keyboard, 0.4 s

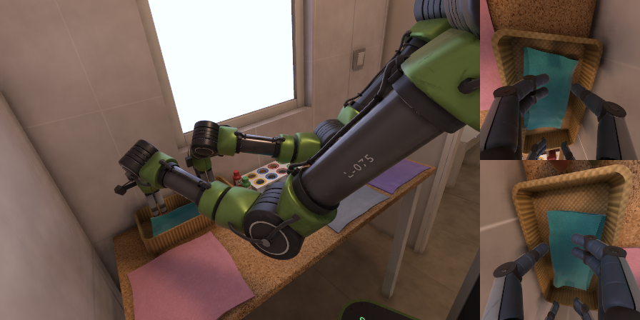R -180 418 666, -11 98 17, 51 20 -83, 34, tips 0 -26 145, 12 25 147, -12 25 147. L -321 418 578, -10 98 18, -52 -20 83, 34, tips 0 26 146, 12 -25 147, -12 -25 146. Base. Camera 517, -6 45 89, 99 13 0

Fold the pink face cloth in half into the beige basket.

R> d5 r4 s13 L> d3 r5 s14
